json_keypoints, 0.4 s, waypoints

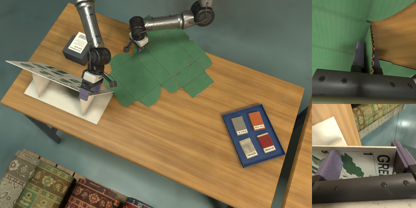R 783 -49 224, 69 -6 -72, 72 -1 69, 94. L 375 -6 26, 4 3 -100, -41 -91 -4, 6. Base. Camera 1195 454 1449, -36 -16 -92, -39 92 -1
{"right": {"points": [700.2, -41.4, 309.7, 742.4, -48.0, 183.9, 824.3, -49.3, 263.1]}, "left": {"points": [369.8, -9.3, 146.0, 369.3, -17.3, 25.6, 379.9, 6.1, 26.7]}, "base": [0.0, 0.0, 0.000]}

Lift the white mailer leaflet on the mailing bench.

{"right": {"points": [692.2, -39.4, 283.6, 738.7, -44.4, 159.2, 817.5, -51.5, 241.3]}, "left": {"points": [361.8, -22.1, 138.3, 359.9, -27.7, 18.0, 367.5, -9.3, 18.7]}, "base": [0.0, -0.1, 0.000]}
